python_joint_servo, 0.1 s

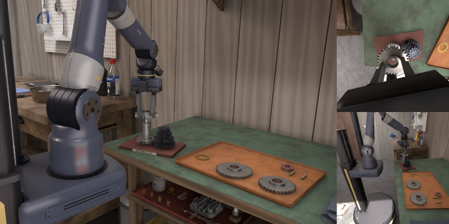R joints -19 23 101 0 57 -11, 416 114 146, -1 0 -100, 50 -87 0, 44. Torso joints 525. Base. Camera -332 -749 422, 69 68 -24, 71 -71 2
arm.servo_j([-0.333, 0.398, 1.754, -0.007, 0.997, -0.189])
arm.gripper.move(0.044)
torso.move(0.525)
base.move(0.000, 0.000, 0.000)

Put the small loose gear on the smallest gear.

arm.servo_j([-0.332, 0.406, 1.760, -0.006, 0.984, -0.190])
arm.gripper.move(0.033)
base.move(0.000, 0.000, 0.001)
